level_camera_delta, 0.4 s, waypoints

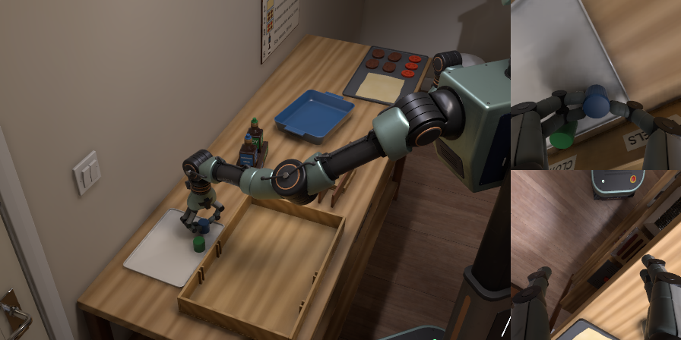R 622 1108 1639, 0 100 0, -94 0 -33, 126, tips 0 -75 146, 12 74 147, -12 74 147. L -157 1205 1222, 0 100 -1, 84 1 54, 28, tips 0 25 129, 12 -21 130, -12 -19 130. Base. Camera 1229, 0 63 78, 100 0 0

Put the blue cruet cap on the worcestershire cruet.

R500500500 L500500500500500500484t500490496i500509496m500508496 B500500500
